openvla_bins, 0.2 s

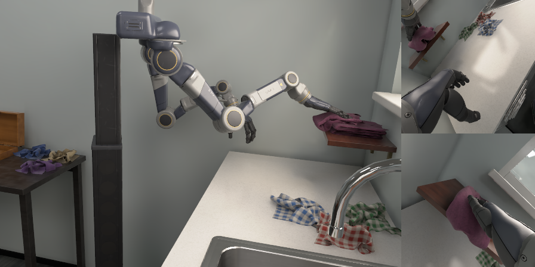R 486 -28 1413, 20 95 24, 98 -18 -11, 29, tips 55 104 75, 27 142 99, 4 153 103, -18 144 98, -40 123 86. L 172 20 1575, -5 97 25, -77 -20 60, 78, tips 15 0 124, 21 -93 126, 4 -93 125, -13 -94 122, -27 -93 108. Base. Camera 1442, 5 -97 -25

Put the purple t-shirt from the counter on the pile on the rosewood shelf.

131 128 128 128 128 128 69 128 128 128 128 128 128 128 128 128 128 128 128 128 128 128 128 128 128 128 128 128 209 128 128 128 128 128 128 128 128 128 128 128 128 128 128 128 128 128 128
